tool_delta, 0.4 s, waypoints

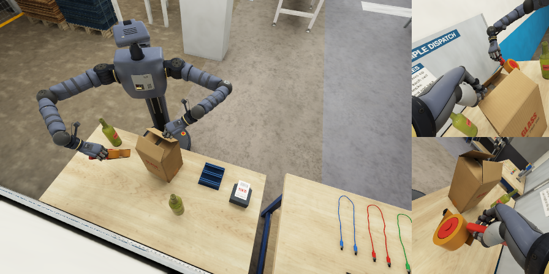R -583 1000 537, 0 100 7, 100 0 -7, 16, tips 17 31 124, 22 63 126, 4 62 125, -12 60 121, -28 59 109. L -205 899 604, -44 89 -7, 75 41 51, 0, tips 13 -42 123, 23 -47 125, 5 -51 125, -10 -41 61, -22 -40 55. Base. Camera 1320, 1 84 55, 100 -1 0

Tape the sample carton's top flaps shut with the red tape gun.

R508500397500501500485t502540479i498475489m500489495r500497499l500501500 L500500499500500500500t500497499i501497500m500500499r500500500l500500499
